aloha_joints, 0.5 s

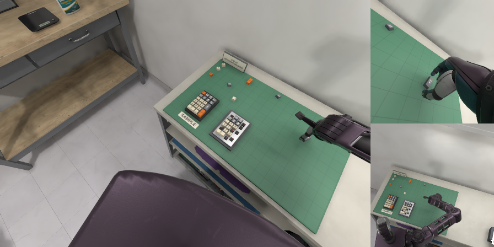R joints 79 58 -110 103 35 -64 101, 513 -293 51, 0 0 -100, 85 -53 0, 26, tips 12 13 104, 13 66 106, 5 37 62, -8 33 55, -18 33 49. Torso joints 736. Base. Camera 109 24 587, 42 20 -89, 42 -91 0
[1.383, 1.006, -1.916, 1.799, 0.615, -1.118, 1.755, 0.32, 0.012, 0.013, 0.104, 0.013, 0.066, 0.106, 0.005, 0.037, 0.062, -0.008, 0.033, 0.055, -0.018, 0.033, 0.049, 0.736, 0.000, 0.000, 0.000]

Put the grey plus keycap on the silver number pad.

[1.415, 0.979, -1.960, 1.730, 0.658, -1.150, 1.843, 0.33, 0.012, 0.013, 0.104, 0.013, 0.066, 0.105, 0.005, 0.037, 0.062, -0.008, 0.034, 0.055, -0.017, 0.033, 0.050, 0.736, 0.000, 0.000, 0.000]
